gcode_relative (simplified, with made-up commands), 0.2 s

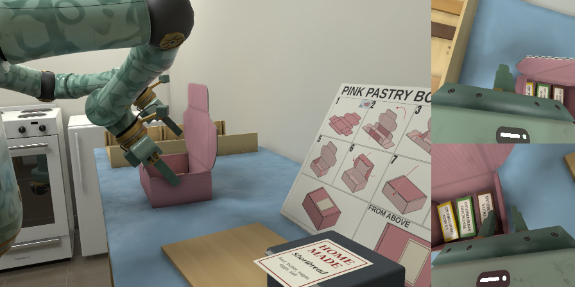R 460 -70 66, 58 -14 -80, -21 -98 1, 34. L 597 190 124, 64 -14 -75, -22 -97 0, 0. Base. Camera 122 -868 317, 49 85 -20, 86 -50 -4

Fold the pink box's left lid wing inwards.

T1 G91 G1 X2.9 Y-0.5 Z-17.0
T2 G91 G1 X15.2 Y-4.4 Z2.1
